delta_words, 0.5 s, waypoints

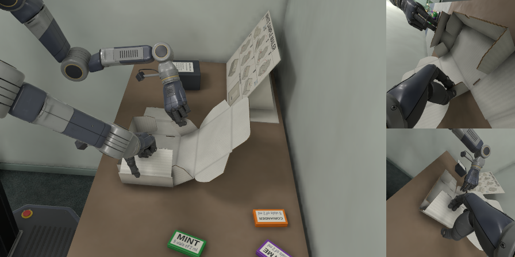R -116 780 817, 18 98 8, 13 -10 99, 56, tips 15 11 124, 23 82 125, 6 82 125, -10 40 66, -21 39 60. L -4 823 1068, 44 90 -3, 7 0 100, 0, tips 15 -37 124, 23 -49 125, 6 -49 125, -9 -40 58, -21 -40 53. Base. Camera 895, 3 62 78, 100 -4 0

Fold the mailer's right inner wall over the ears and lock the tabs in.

R down 1 tipaway 0 open 1t500500500i501500499m500499500r500500500l500500499 L left 11 down 2t504471487i497514494m498513492r499498498l500499498 B500500500
